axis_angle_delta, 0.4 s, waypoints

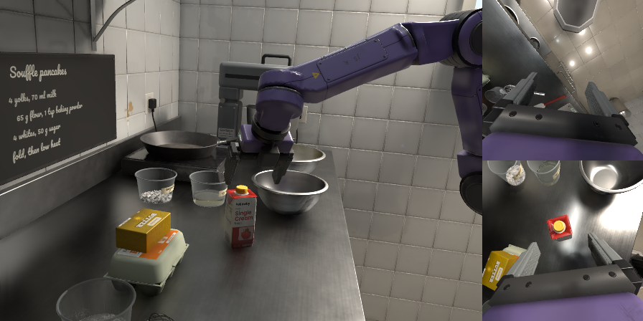R 423 -557 1079, -16 -50 -85, -94 34 -2, 94. L 417 -77 1251, 0 0 -100, 0 100 0, 94. Camera 885 41 1320, -56 -78 -27, -82 57 6

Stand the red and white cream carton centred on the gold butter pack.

right position: -1.0 -4.9 -8.1; rotation: -0.28 0.27 0.92 5.2
left position: 0.0 0.0 0.0
